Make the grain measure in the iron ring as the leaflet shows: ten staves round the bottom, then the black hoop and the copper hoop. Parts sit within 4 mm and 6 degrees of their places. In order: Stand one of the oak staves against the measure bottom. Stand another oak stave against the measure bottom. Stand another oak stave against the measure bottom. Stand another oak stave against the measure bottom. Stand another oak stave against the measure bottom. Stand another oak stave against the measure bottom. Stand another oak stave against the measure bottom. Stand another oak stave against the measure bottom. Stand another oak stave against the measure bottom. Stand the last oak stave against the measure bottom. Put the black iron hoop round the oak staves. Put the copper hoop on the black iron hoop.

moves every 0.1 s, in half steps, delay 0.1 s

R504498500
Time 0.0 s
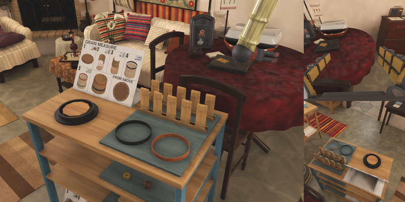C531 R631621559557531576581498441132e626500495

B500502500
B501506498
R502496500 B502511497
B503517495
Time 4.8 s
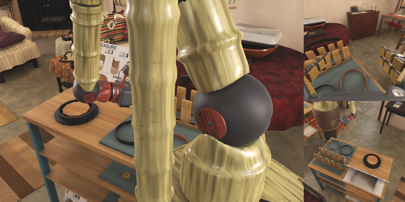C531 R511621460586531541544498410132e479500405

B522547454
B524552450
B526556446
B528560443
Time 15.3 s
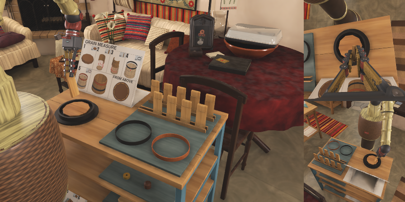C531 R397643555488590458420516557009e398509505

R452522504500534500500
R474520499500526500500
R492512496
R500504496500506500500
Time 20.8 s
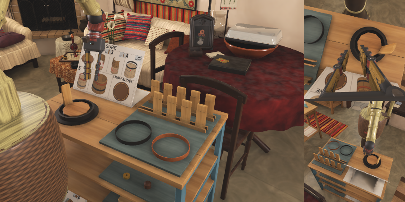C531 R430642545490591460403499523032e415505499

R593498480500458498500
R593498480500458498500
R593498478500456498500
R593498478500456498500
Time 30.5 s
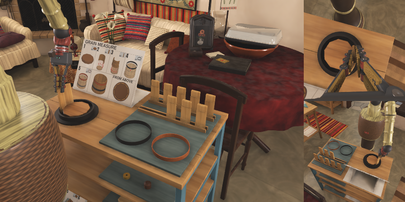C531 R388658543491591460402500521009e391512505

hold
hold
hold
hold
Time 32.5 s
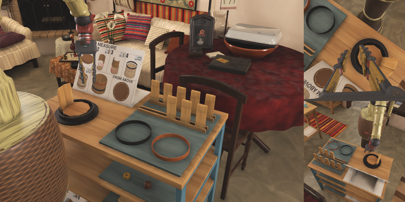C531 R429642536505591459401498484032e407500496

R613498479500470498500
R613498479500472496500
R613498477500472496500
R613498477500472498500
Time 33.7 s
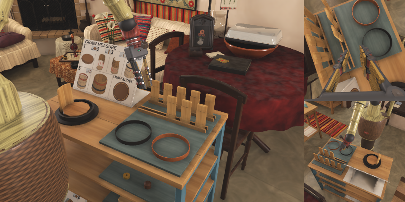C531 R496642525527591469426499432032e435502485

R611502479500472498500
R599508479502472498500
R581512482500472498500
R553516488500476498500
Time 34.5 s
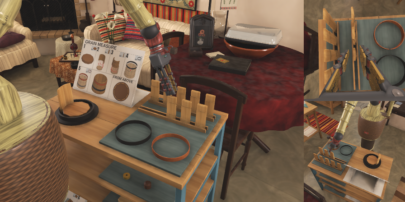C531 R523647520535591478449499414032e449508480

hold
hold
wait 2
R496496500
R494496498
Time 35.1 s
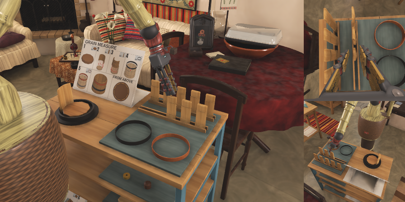C531 R523647520535591479449499414032e449508480

hold
hold
hold
R500510500
R500526500
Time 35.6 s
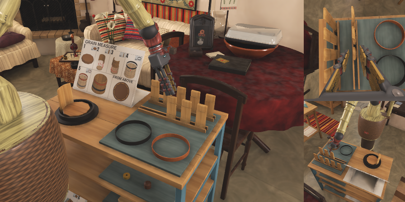C531 R522647520535591479449499414032e449507480

R498544498
R498548498500500500488
R498540498
R498522498
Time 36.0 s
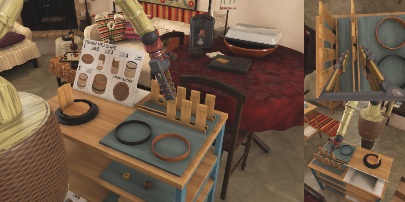C531 R522655520535591478449499414032e451513482

R498508498
hold
R498496498
R498496498500500500480
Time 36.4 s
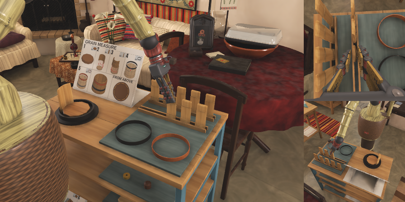C531 R522658520535591479449499414020e451515483

hold
hold
hold
hold
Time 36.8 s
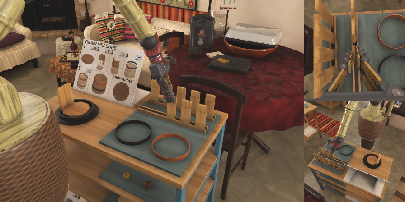C531 R522658520535591478449499414009e451515483

hold
R498494498
R498476498
R496456498
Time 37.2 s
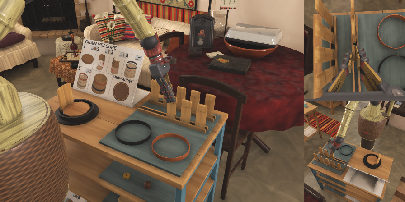C531 R522658520535591478449499414009e451515483

R486434505502506498500
R470428509502514498500
R453440518500524500500
R441462525500534500500
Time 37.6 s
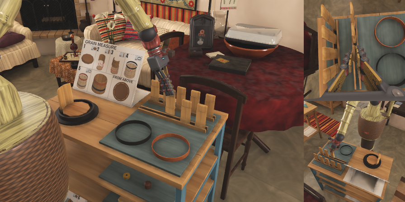C531 R520648521535591478446501416009e447508481

R433484529500540500500
R433494529502542498500
R433498527502540498500
R433496527502540498500
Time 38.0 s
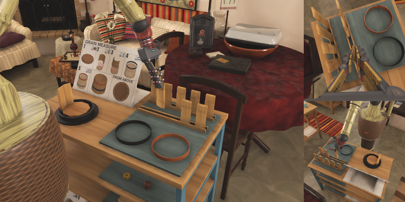C531 R508643527530591470427502432009e442507485

R433496525502542500500
R433498525502542500500
R435500525502540500500
R435500525502540498500
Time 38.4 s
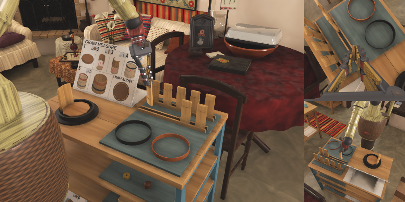C531 R494643533522591464411504455009e437509490

R435500525502540498500
R435500525502540498500
R437498525500540498500
R437496525500542498500
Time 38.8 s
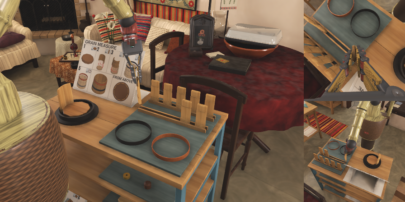C531 R481643538513591460402506481009e433512495

R437498525502542500500
R437500525502540500500
R437498525500540498500
R437498523500540498500
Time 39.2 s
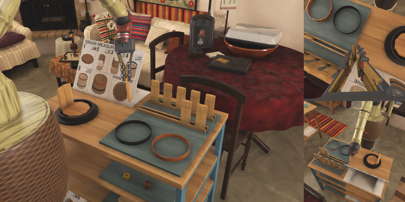C531 R468643544503591458401508510009e430514498

R437498525500540498500
R437496525500540500500
R437498523500542500500
R437498523500542498500
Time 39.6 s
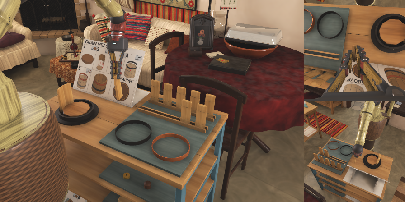C531 R455644550493590457407510536009e427516501

R437498523500540498500
R435498525500540500500
R437498525500540500500
R437500523500542500500
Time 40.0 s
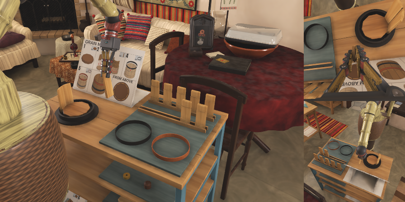C531 R442644555483590460422512561009e423517503

R437500521498542500500
R435500519498540500500
R435502517498540500500
R435504515500540500500
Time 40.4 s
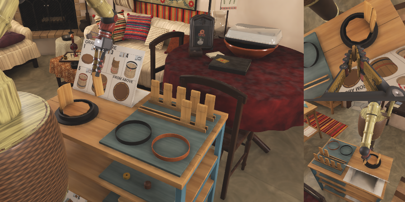C531 R429645560473590465442514580009e420517505

R434506511500542500500
R434508507498542500500
R436512503498540500500
R440516497498538500500
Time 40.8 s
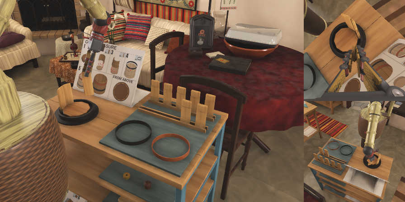C531 R416646563465590472467516593009e416516504

R454514494500532500500
R470510491500524500500
R488502493
R496498494
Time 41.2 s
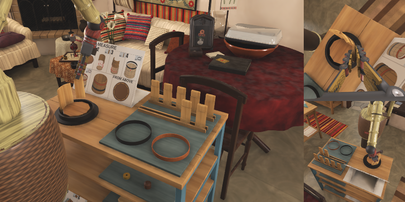C531 R406650563460590479488517598009e413514503

R502496498500500500500
hold
hold
R494498490
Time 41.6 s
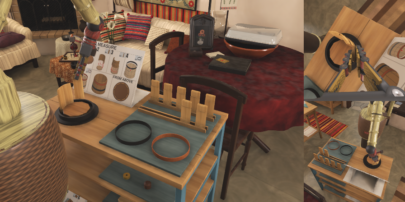C531 R405650563460589480490518598009e413514503

R487500487502498500500
R485506485
R489510488
R496512492
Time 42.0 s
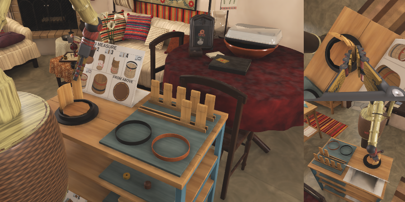C531 R403651561460590480489517598009e412513503

R500508496
R500502500502500502500
R500498498506500502500
R501496488514500501500
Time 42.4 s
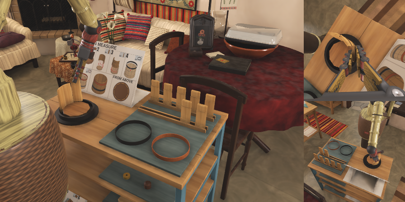C531 R403654561460590480489517598009e412514504

R503498476522500501500
R503502472524500503500
R503506476518500501500
R503514486510500502500
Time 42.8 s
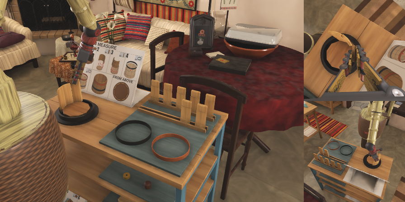C531 R403654557459591492489504599009e413509499

R502520492
R502516496
R500510496
R500502496
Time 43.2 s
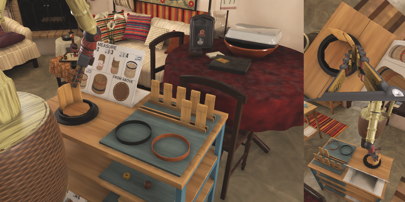C531 R403658556458591496489500599009e414510498

hold
Re503504512
hold
hold
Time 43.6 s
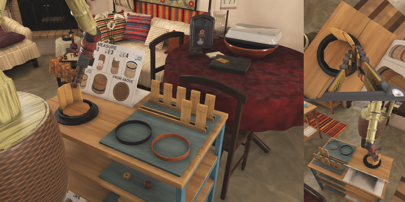C531 R403659556458591496489499599009e414510498

hold
R500500496500500500515
hold
hold
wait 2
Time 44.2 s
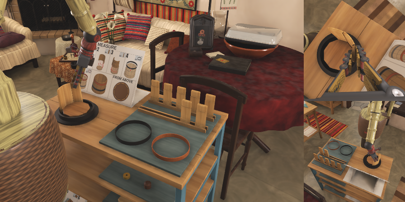C531 R403659556458591496489499599009e414510499

R500498496
hold
hold
R500484496
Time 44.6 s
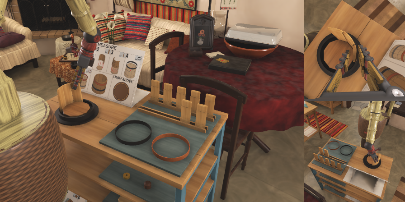C531 R403659556458591496489500599024e414510499

R502464498
R508442496500496500508
R520424491500488500500
R539428484500476500500
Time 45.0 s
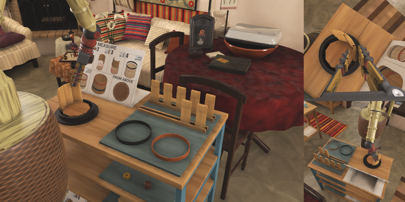C531 R404653556459591496488499599024e414506497

R563448477500466500500
R579474472498460500500
R585488472498458500500
R585494472498456500500
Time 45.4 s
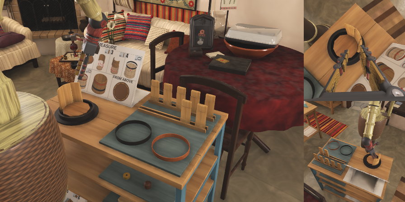C531 R414643552460591488469499595032e418502493

R583496470500456498500
R581498468500456498500
R583498468500456498500
R583498470498456498500
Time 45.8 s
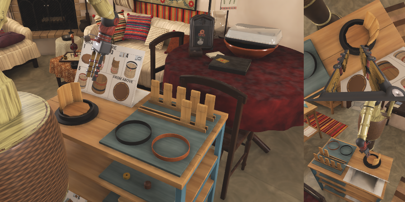C531 R431642547465591477442499581032e424505494

R583500470498458498500
R583500470498458498500
R583498470500456498500
R585496470500456498500
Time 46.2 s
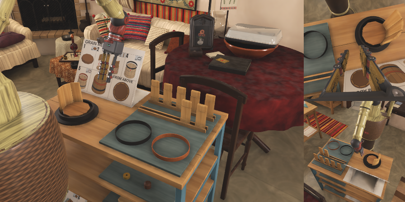C531 R447643542474591467421499561032e430508494

R583498468500456498500
R583498468500458498500
R583498470500456498500
R583498470498456498500
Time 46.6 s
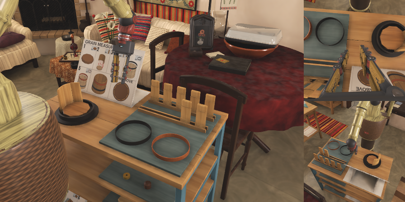C531 R463642536484591462407499536032e434510493

R583500470498456498500
R583498470500458498500
R583498468500456498500
R583496468500456498500
